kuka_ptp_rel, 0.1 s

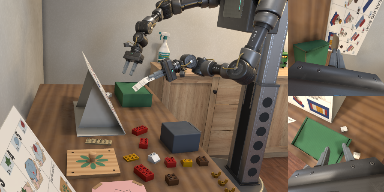R joints 75 17 -110 66 -32 -6 -88, 665 -88 136, 35 36 -87, 72 -70 0, 40. L joints 18 14 -64 95 63 -46 -80, 577 142 168, 90 10 -42, 42 5 91, 0. Torso joints 878. Base. Camera 881 1513 502, -19 -94 -30, -98 17 8

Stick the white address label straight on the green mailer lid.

L: PTP_REL {A1 0.96, A2 -3.34, A3 -0.08, A4 -3.59, A5 0.09, A6 0.59, A7 -0.16}
L: GRIP(0.0)
